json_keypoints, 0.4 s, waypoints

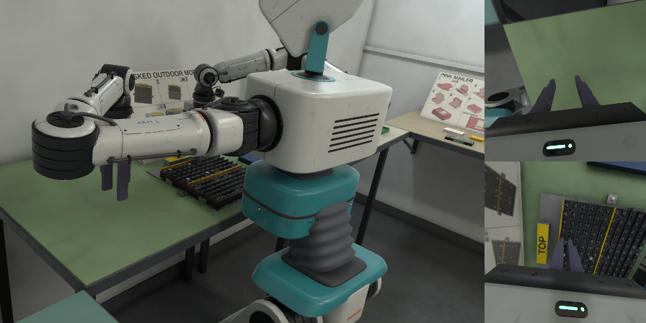R 465 -8 52, 0 0 -100, -99 -13 0, 8. L 300 360 91, 0 0 -100, 99 14 0, 50. Base. Camera -501 755 551, 66 -65 -38, -66 -74 13
{"right": {"points": [465.4, -7.9, 171.9, 479.2, -6.5, 51.8, 451.4, -10.2, 51.9]}, "left": {"points": [299.3, 360.1, 210.5, 334.3, 365.1, 90.6, 265.1, 355.3, 90.4]}, "base": [0.0, 0.0, 0.000]}

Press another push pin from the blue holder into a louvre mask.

{"right": {"points": [465.0, -8.3, 160.9, 474.9, -7.4, 40.9, 455.0, -10.1, 40.9]}, "left": {"points": [299.5, 360.1, 210.6, 334.3, 364.8, 90.6, 265.1, 355.0, 90.5]}}
